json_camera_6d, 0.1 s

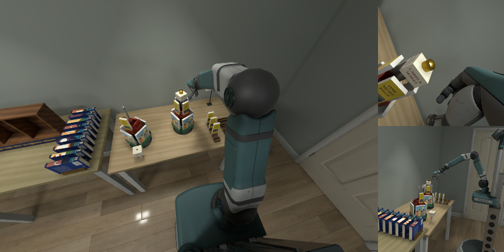R 36 -213 811, 22 34 92, -53 -74 40, 13, tips 15 27 124, 16 67 125, 6 43 75. Base. Head -9 50. Camera 874, 0 -64 -77
{"arm": {"position": [0.036, -0.213, 0.811], "rotation": [-0.818, 0.575, -0.018, -0.533, -0.744, 0.403], "gripper": 0.013, "thumb": [0.015, 0.027, 0.124], "index": [0.016, 0.067, 0.125], "middle": [0.006, 0.043, 0.075]}, "base": [0.000, 0.000, 0.000], "head": [-0.158, 0.878]}

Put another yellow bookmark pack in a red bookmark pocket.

{"arm": {"position": [0.083, -0.166, 0.823], "rotation": [-0.849, 0.528, 0.021, -0.472, -0.777, 0.417], "gripper": 0.013, "thumb": [0.015, 0.027, 0.124], "index": [0.015, 0.067, 0.125], "middle": [0.006, 0.043, 0.075]}, "base": [0.000, 0.000, 0.000], "head": [-0.156, 0.878]}
